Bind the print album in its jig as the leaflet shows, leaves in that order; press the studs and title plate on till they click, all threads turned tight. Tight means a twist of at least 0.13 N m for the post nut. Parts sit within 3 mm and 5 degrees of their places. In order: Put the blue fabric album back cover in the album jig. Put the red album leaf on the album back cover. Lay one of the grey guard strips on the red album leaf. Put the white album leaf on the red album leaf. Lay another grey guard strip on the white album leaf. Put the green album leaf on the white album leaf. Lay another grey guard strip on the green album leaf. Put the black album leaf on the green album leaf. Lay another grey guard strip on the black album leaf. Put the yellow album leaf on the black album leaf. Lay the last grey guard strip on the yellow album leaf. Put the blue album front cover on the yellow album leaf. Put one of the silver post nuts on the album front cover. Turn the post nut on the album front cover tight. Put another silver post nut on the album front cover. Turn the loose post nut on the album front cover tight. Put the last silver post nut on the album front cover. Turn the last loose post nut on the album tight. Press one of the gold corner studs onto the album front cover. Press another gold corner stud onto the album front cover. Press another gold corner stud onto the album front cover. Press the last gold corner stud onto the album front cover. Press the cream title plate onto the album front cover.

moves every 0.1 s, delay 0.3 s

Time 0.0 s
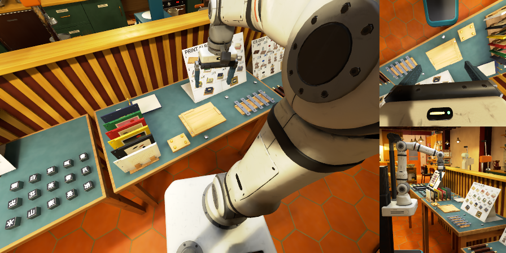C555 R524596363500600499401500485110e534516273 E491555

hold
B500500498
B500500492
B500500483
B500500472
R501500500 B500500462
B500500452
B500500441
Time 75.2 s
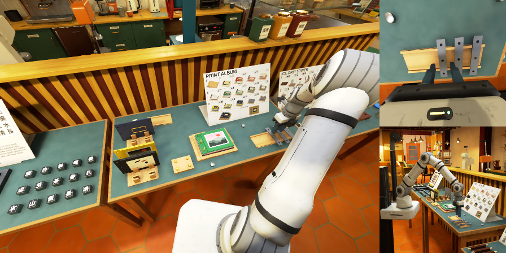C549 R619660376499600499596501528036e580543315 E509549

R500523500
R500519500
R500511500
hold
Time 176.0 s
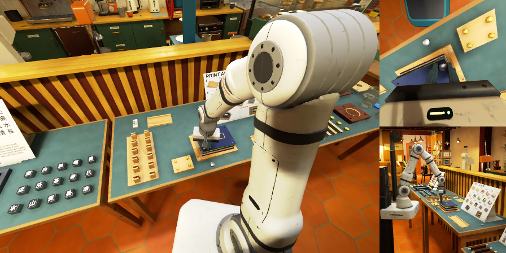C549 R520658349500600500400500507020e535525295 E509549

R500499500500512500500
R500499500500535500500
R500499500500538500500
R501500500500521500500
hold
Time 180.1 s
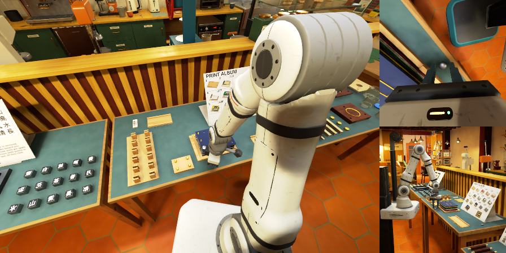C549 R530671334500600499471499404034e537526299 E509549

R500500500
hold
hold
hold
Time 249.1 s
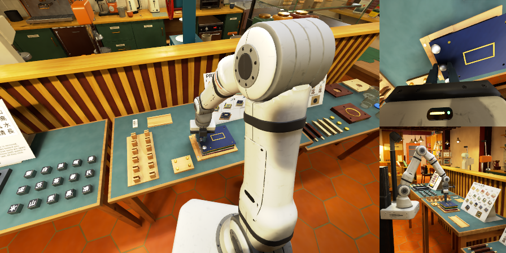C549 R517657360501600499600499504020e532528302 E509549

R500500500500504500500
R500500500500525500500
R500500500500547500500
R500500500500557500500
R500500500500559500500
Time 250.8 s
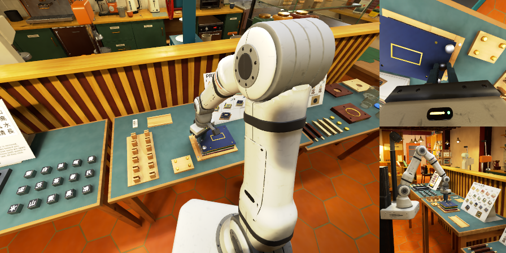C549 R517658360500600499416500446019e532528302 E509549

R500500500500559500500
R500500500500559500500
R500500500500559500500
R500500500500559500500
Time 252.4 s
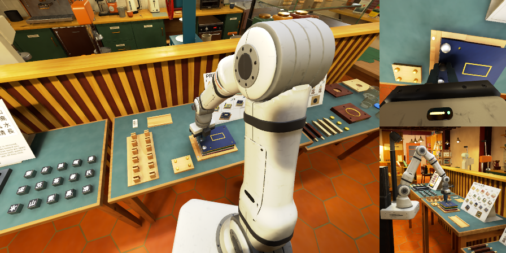C549 R517658360500600499588500548019e532528302 E509549

R500500500500500500507
hold
hold
R500499500500496500500
R500499500500475500500
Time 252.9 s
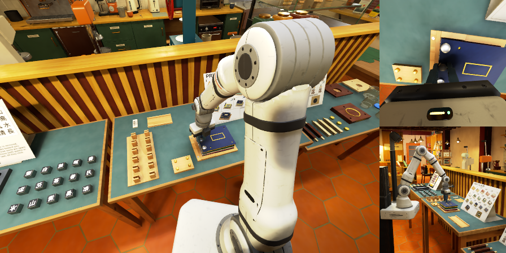C549 R517658360501600499588500547026e532528302 E509549

R500500500500453500500
R500500500500444500500
R500500500500442500500
R500499499500442500500
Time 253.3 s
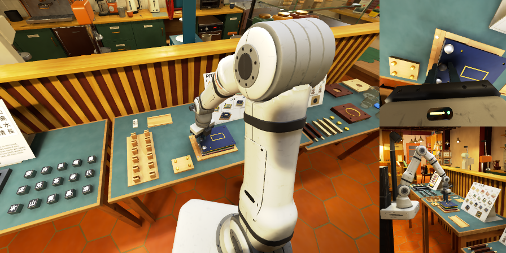C549 R517658360501600499573500568026e532528302 E509549

R500499499500442500500
R500500500500442500500
R500500500499442500500
R500500500499442500500
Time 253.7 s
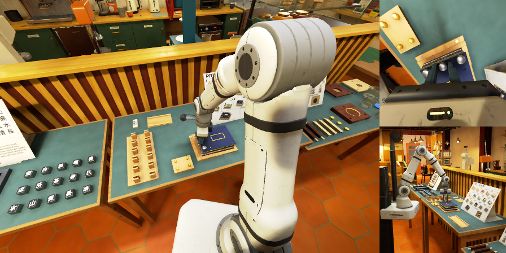C549 R517657360500600500494500600026e532528302 E509549

R500500500500442500500
R500499500500442500500
R500499500500442500500
R500500500500442500500
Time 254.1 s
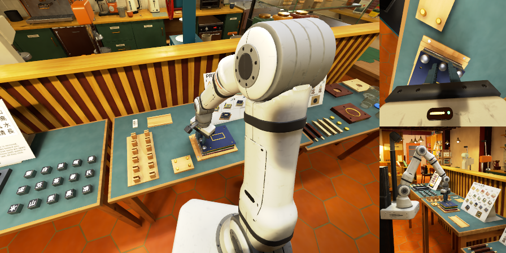C549 R516658360500600499419501559026e532528302 E509549

R500500500500442500500
R500500500500442500500
R500500500500442500500
R500500500500442500500
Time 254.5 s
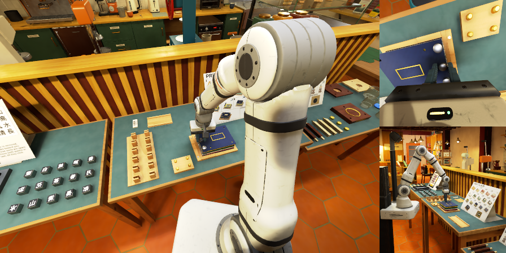C549 R516657360500600499403500475026e532528302 E509549

R500500500500442500500
R501500500500441500500
R501499500500441500500
R500499500500442500500
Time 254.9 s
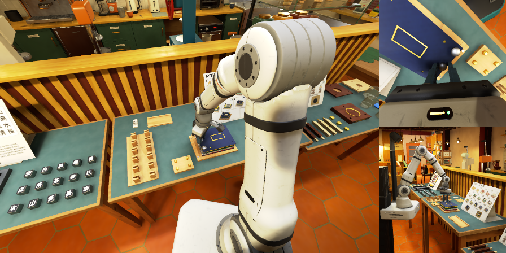C549 R516657360500600499457499410026e533528302 E509549

R500500500500446500474
R500500499500466500500
hold
hold
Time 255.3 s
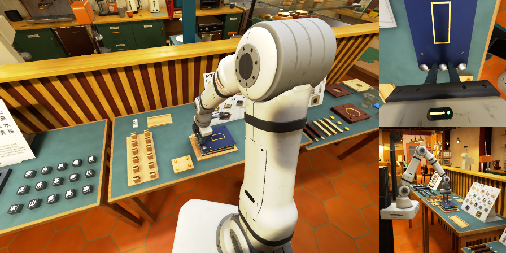C549 R517657360500600499542499409026e533528302 E509549

hold
R500500500500500500500
R500500500500504500500
R500500500500525500500
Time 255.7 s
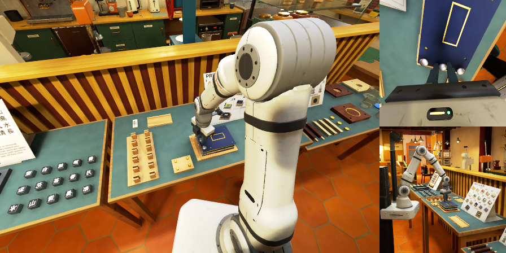C549 R517657360500600499559499420020e533528302 E509549

R500500500500547500500
R500500500500557500500
R500500500500558500500
R500500500500559500500
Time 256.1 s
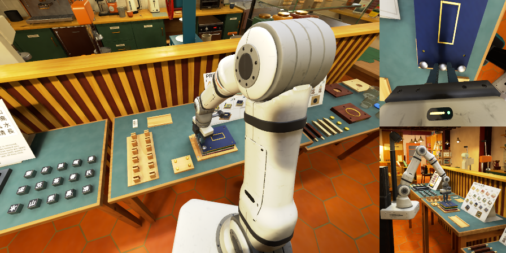C549 R517657360500600499537499407020e533528302 E509549

R500500500500559500500
R500500500500559500500
R500500500500559500500
R500500500500559500500
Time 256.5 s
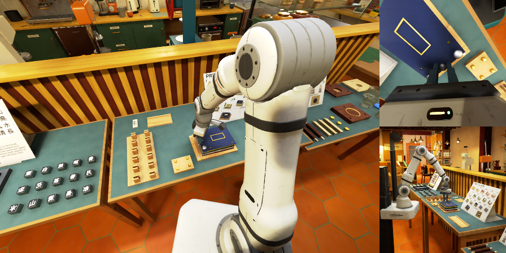C549 R517657360500600499451499413020e533528302 E509549

R500500500500559500500
R500500500500559500500
R500500500500558500500
R500500500500558500500
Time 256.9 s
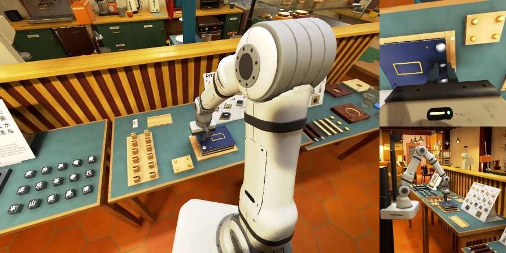C549 R517657360500600499401500483020e533528302 E509549

R500500500500559500500
R500500500500559500500
R500500500500559500500
R500500500500559500500
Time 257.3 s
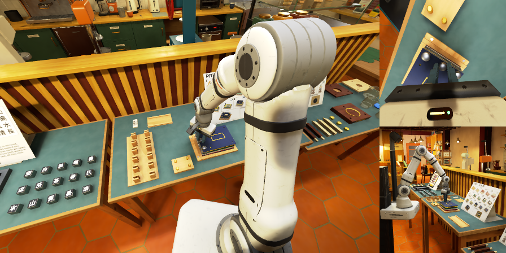C549 R517658360500600499425500566020e533528302 E509549

R500500500500555500500
R500500500500534500500
R500500500500512500500
hold
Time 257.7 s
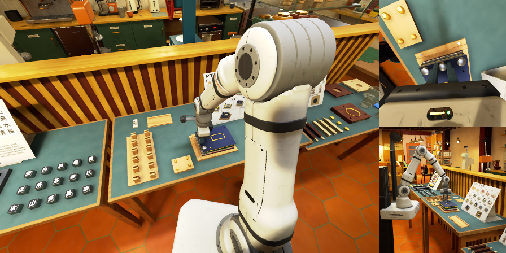C549 R517658360500600499503501600020e532528302 E509549

hold
R500500500500516500500
R500500500500529500500
R500500500500521500500
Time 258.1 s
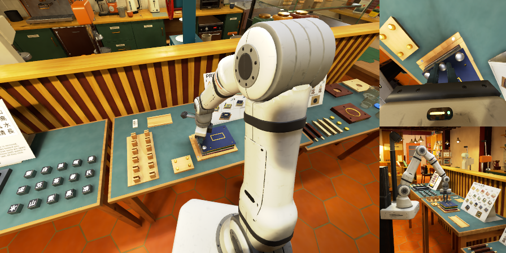C549 R517658360500600499523501597019e532528302 E509549

R500500500500508500500
hold
hold
R500500500500500500515
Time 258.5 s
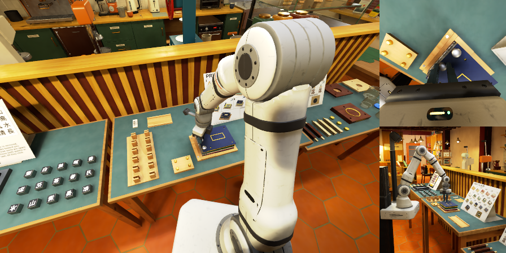C549 R517658360500600499548501587019e532528302 E509549

hold
hold
hold
R500498500
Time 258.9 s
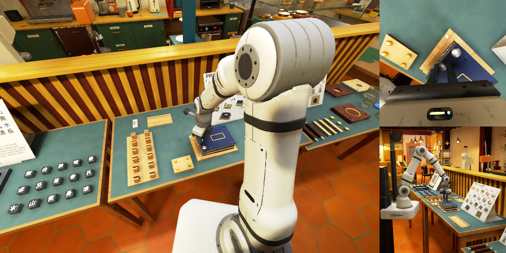C549 R517658360500600499549501587023e532528302 E509549

R500489500
R499481499500500500492
R496479494500495500500
R491482489500488500500
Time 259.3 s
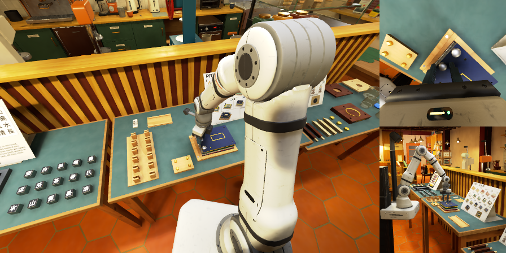C549 R517657360500600499549501587034e532528302 E509549

R483492482500478500500
R477502475500470500500
R474507471500466500500
R475507471499466500500
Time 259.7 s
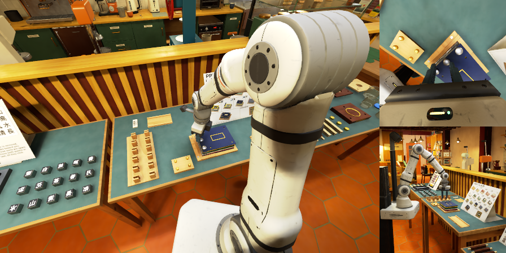C549 R514649357501600500537500593034e533525295 E509549

R480509476499470500500
R485512483500476501500
R491516489500487501500
R495517495
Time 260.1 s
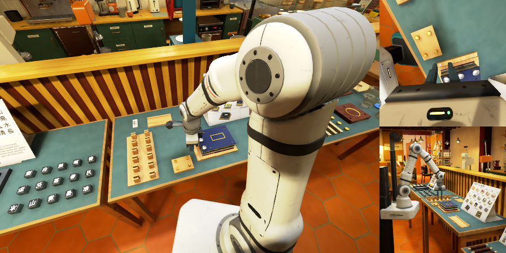C549 R503652345501600499488501599026e530524290 E509549

R498512498
R499504499500500500500
hold
hold
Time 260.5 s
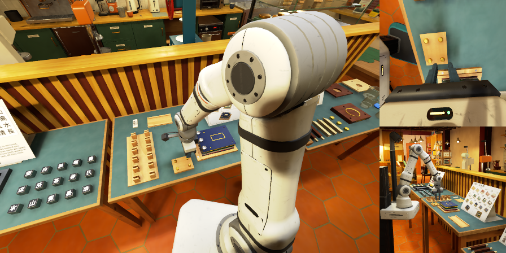C549 R500658341501600500472500596026e526525292 E509549

R500510501
R501520500
R500523500499500500500
R500520500
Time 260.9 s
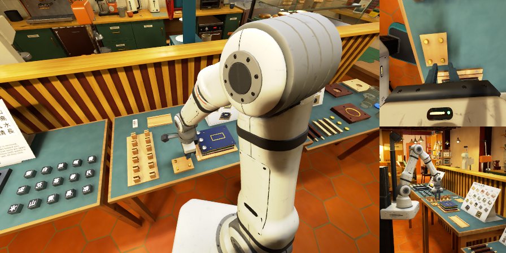C549 R499659341501600500472500596026e526525292 E509549

R500511500
R500503500
hold
R500500500500500500474
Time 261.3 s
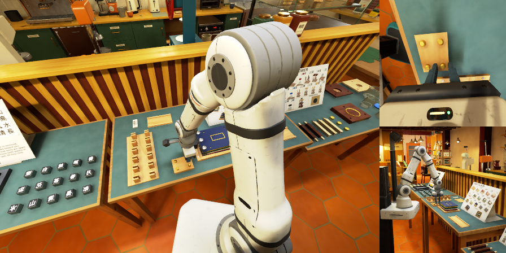C549 R499668341501600499472501596026e522529300 E509549

R500500500
hold
hold
hold
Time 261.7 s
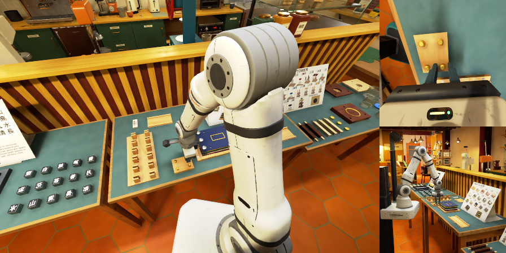C549 R499668341501600499472501596021e522529300 E509549

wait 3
R500490500
R502479500
R509467503
R519460507
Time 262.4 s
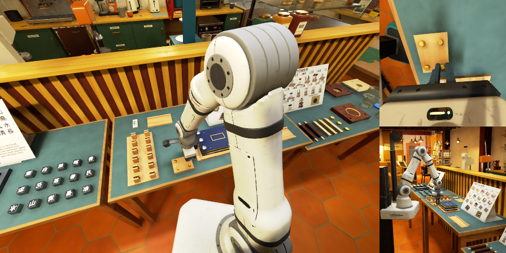C549 R499668341501600499472501596012e522529300 E509549

R534459512
R547462516500501499500
R553469518
R550480517500501499500
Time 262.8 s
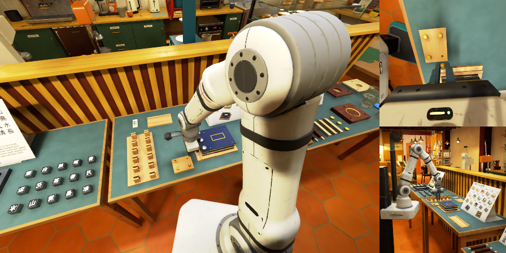C549 R504655342500600499472501596012e529524291 E509549

R532506511
R513529504
R502533501
R500524500
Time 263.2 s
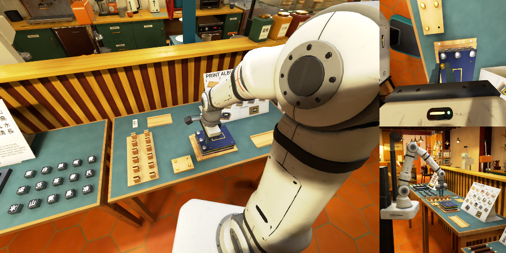C549 R524642349500600499473501596012e539521283 E509549

R500512500
hold
hold
hold
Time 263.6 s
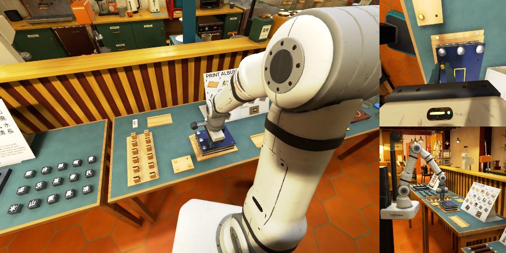C549 R528653350501600499473501596012e538523292 E509549

R501502500
R501504500
R501505500
R500505500
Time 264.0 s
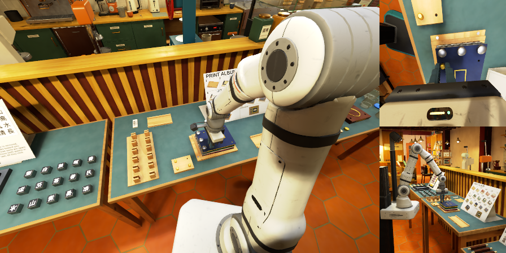C549 R528654350501600499473501596012e538524293 E509549

R500505500
R500505500
R500505500
R500504500
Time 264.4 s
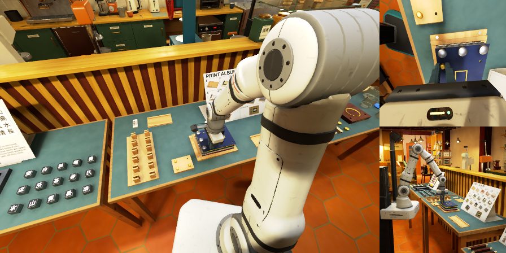C549 R528656350501600499473501596012e538524295 E509549

R500504500
hold
hold
R500502500
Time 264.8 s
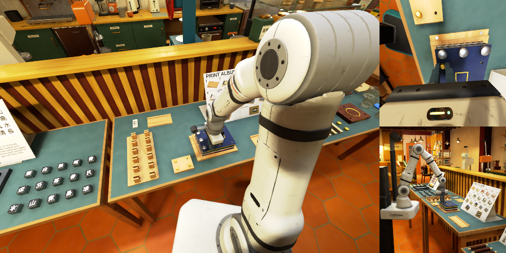C549 R528658351501600499473501596012e537525296 E509549

R500500500
R500498500
R500497500
hold
R500497500
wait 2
R500498500501500500514
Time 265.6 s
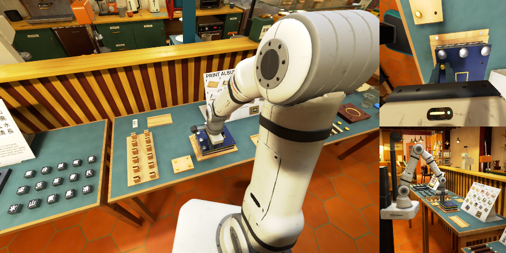C549 R528658350501600499473501596012e538525296 E509549

hold
hold
hold
hold
hold
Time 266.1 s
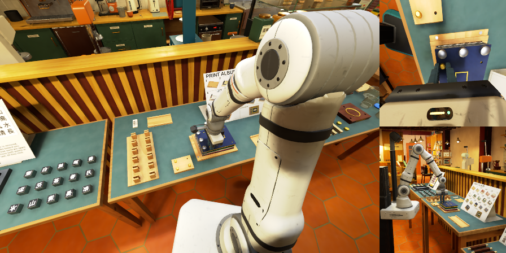C549 R528657351501600500473501596020e538525296 E509549

R500498499
R500490499
R499481498
R490478493
R480481485
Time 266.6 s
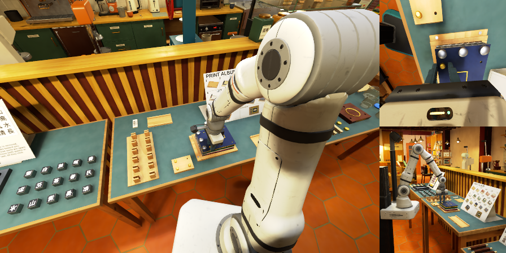C549 R528657350501600500473500596026e538524295 E509549

R468487476499499500500
R459491470
R456495467
R458501468
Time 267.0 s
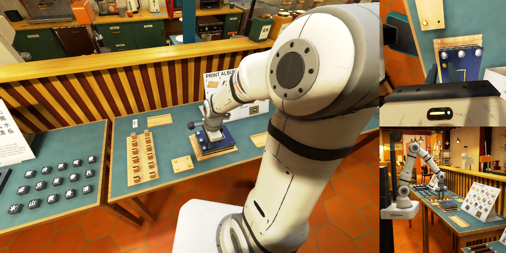C549 R523649347501600500473500596026e538522286 E509549

R472515479
R487528490
R496529498
R499522499
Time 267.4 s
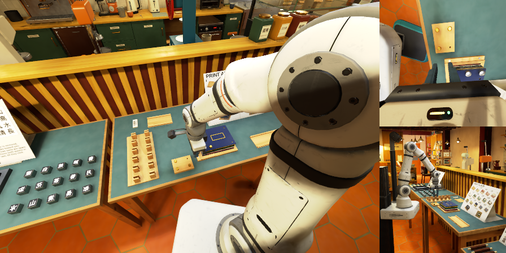C549 R506647334502600500472501596026e534520278 E509549

R500512499500499501500
hold
hold
hold
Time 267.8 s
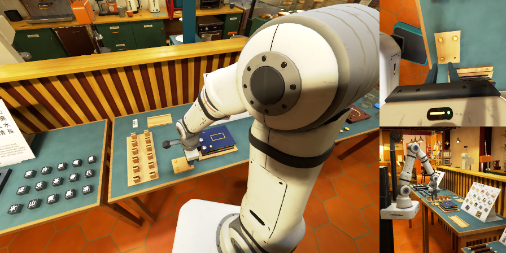C549 R502658331501600499472501596026e529523286 E509549

R500510500
R500521500
R500524501
R500520500
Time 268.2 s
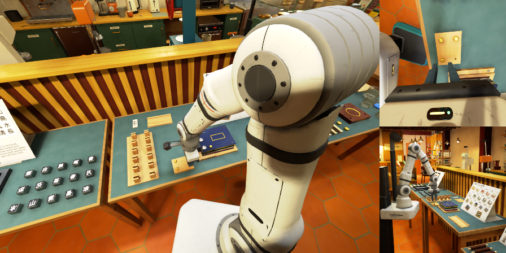C549 R502659331501600499471501596026e528523287 E509549

R500511500
R500503500
hold
R500499500500500500474
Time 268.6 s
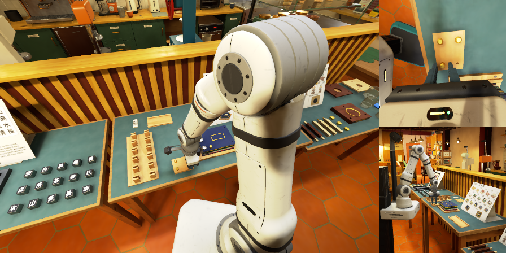C549 R502668331501600499471501596026e524526295 E509549

R500500500
hold
hold
hold
